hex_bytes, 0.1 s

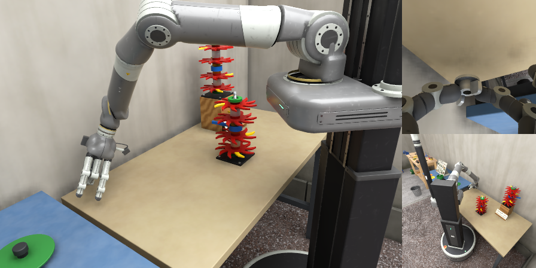R -428 545 881, -44 87 -23, 40 -4 -92, 17, tips 0 -23 158, 30 96 175, 0 17 160, -30 95 177. Base. Camera 601, -2 41 91, 100 6 0

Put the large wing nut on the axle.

85180A6F57DA8067B1FD4800800800800800800800800800800800800800800800
